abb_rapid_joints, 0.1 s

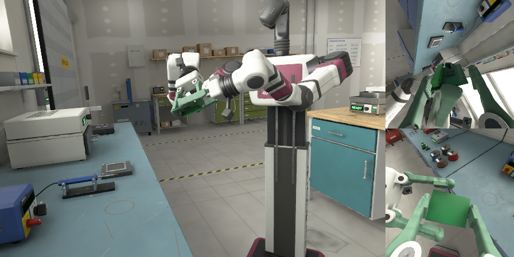R joints 47 39 103 -131 93 -143, 564 -187 291, 72 27 -64, 2 -93 -38, 79. L joints 71 -9 62 62 -81 120, 565 -172 294, 2 -93 -37, 96 -8 26, 78. Torso joints 793. Camera 1270 217 382, -86 -47 -20, -47 88 -6
T_ROB_R: MoveAbsJ [47.0,39.0,103.5,-131.4,93.3,-143.0], vmax, fine, tool0;
T_ROB_R: g_MoveTo 78.9;
T_ROB_L: MoveAbsJ [70.6,-8.8,62.3,62.5,-80.8,120.3], vmax, fine, tool0;
T_ROB_L: g_MoveTo 78.0;
Set_torso [792.8];

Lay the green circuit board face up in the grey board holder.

T_ROB_R: MoveAbsJ [47.0,39.1,103.5,-131.4,93.3,-143.0], vmax, fine, tool0;
T_ROB_R: g_MoveTo 73.0;
T_ROB_L: MoveAbsJ [70.8,-9.3,61.7,62.0,-80.2,120.0], vmax, fine, tool0;
